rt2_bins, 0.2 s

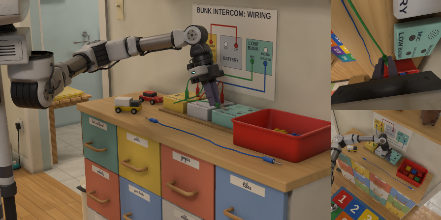R 802 60 103, 20 -31 -93, 84 54 0, 13. Camera 355 -1615 548, 16 95 -26, 98 -17 -2

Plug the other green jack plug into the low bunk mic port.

0 132 131 146 158 145 87 255
